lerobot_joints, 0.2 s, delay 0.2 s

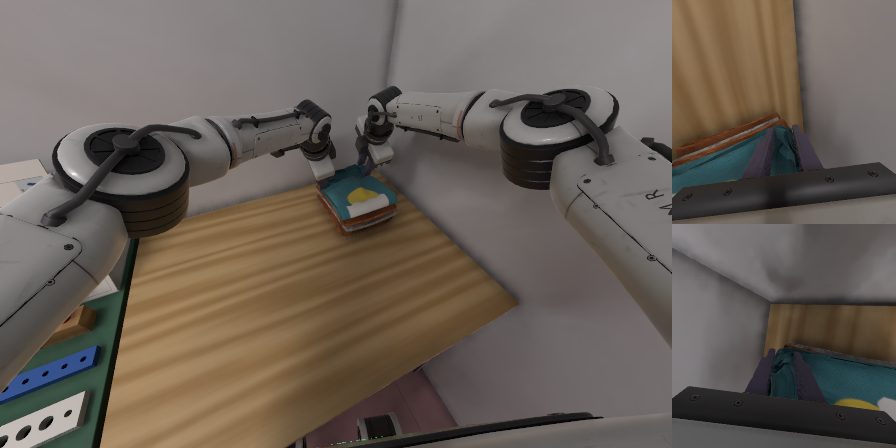R joints 98 9 -124 37 -73 51 103, 765 -175 855, 50 0 -87, -84 -27 -48, 33. L joints 96 -12 -119 32 99 -55 -27, 720 -31 852, 51 -6 -86, 84 27 48, 32. Torso joints 274. Base. Head -7 46. Camera 150 -9 1245, 69 -8 -72, -12 -99 0
{"right_j1.pos": 98.2, "right_j2.pos": 8.6, "right_j3.pos": -123.9, "right_j4.pos": 36.9, "right_j5.pos": -72.5, "right_j6.pos": 51.1, "right_j7.pos": 103.0, "right_grip.pos": 26, "left_j1.pos": 95.7, "left_j2.pos": -12.0, "left_j3.pos": -119.0, "left_j4.pos": 31.8, "left_j5.pos": 99.1, "left_j6.pos": -54.6, "left_j7.pos": -27.5, "left_grip.pos": 25, "t1.pos": 274.3, "forward.pos": 0.0, "left.pos": 0.0, "turn_left.pos": 0.0, "pan.pos": -6.9, "tilt.pos": 45.8}

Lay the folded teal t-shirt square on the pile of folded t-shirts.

{"right_j1.pos": 95.7, "right_j2.pos": 5.0, "right_j3.pos": -122.1, "right_j4.pos": 28.1, "right_j5.pos": -70.7, "right_j6.pos": 53.7, "right_j7.pos": 97.9, "right_grip.pos": 37, "left_j1.pos": 93.5, "left_j2.pos": -14.9, "left_j3.pos": -117.4, "left_j4.pos": 23.3, "left_j5.pos": 100.5, "left_j6.pos": -56.5, "left_j7.pos": -33.3, "left_grip.pos": 38, "t1.pos": 274.1, "forward.pos": -0.2, "left.pos": 0.0, "turn_left.pos": 0.0, "pan.pos": -6.9, "tilt.pos": 45.8}
